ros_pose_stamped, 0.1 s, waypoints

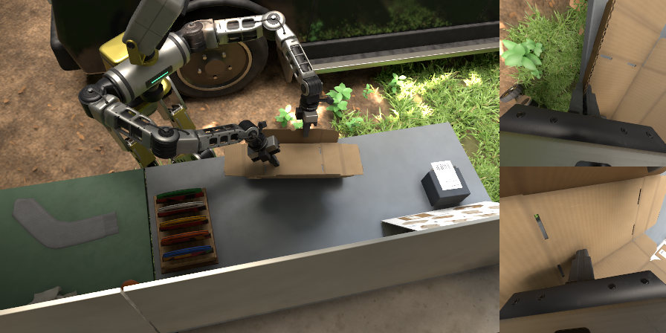R 559 150 797, 47 30 -83, 53 65 54, 0. L 559 315 829, 23 -18 -96, 73 -62 29, 4. Base. Camera 994 -538 2146, -32 39 -87, 72 70 5
right_pose: {position: {x: 0.5591, y: 0.1499, z: 0.7971}, orientation: {x: 0.343, y: 0.893, z: 0.235, w: 0.174}}
right_gripper: {position: 0.0000}
left_pose: {position: {x: 0.5591, y: 0.3145, z: 0.8294}, orientation: {x: 0.897, y: 0.416, z: 0.067, w: 0.133}}
left_gripper: {position: 0.0037}
base: {forward: 0.0000, left: 0.0000, turn_left: 0.000}

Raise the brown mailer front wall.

right_pose: {position: {x: 0.5552, y: 0.1496, z: 0.8232}, orientation: {x: 0.340, y: 0.896, z: 0.231, w: 0.170}}
left_pose: {position: {x: 0.5578, y: 0.3203, z: 0.8235}, orientation: {x: 0.896, y: 0.422, z: 0.061, w: 0.125}}
left_gripper: {position: 0.0003}
base: {forward: 0.0000, left: 0.0001, turn_left: 0.000}
